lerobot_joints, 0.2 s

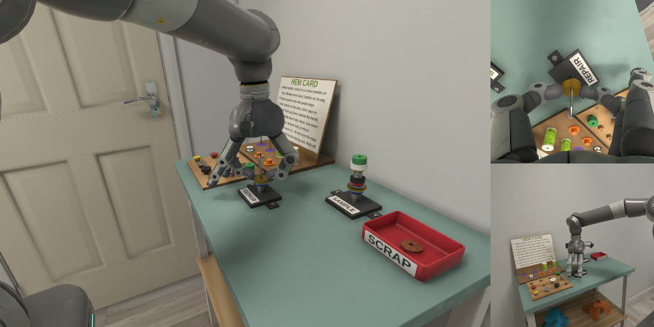R joints 39 22 67 95 -48 91 -131, 546 122 46, 0 0 -100, -72 70 0, 26, tips 0 -27 158, 30 104 173, 0 22 160, -30 95 176. Torso joints 488. Base. Camera 293 -341 300, 40 84 -38, 89 -46 -8
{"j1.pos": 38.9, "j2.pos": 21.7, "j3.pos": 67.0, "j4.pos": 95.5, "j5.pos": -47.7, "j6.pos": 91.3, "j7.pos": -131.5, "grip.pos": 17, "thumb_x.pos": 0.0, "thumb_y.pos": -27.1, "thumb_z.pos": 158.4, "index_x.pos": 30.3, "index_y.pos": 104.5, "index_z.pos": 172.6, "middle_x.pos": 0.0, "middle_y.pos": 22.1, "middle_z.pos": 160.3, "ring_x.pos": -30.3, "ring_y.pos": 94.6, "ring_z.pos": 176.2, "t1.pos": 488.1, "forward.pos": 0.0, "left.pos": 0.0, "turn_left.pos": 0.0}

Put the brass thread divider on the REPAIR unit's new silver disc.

{"j1.pos": 38.9, "j2.pos": 21.7, "j3.pos": 67.0, "j4.pos": 95.5, "j5.pos": -47.7, "j6.pos": 91.3, "j7.pos": -131.5, "grip.pos": 18, "thumb_x.pos": 0.0, "thumb_y.pos": -28.6, "thumb_z.pos": 158.4, "index_x.pos": 30.3, "index_y.pos": 103.3, "index_z.pos": 172.8, "middle_x.pos": 0.0, "middle_y.pos": 23.6, "middle_z.pos": 160.3, "ring_x.pos": -30.3, "ring_y.pos": 94.2, "ring_z.pos": 176.3, "t1.pos": 488.2, "forward.pos": 0.0, "left.pos": 0.0, "turn_left.pos": 0.0}
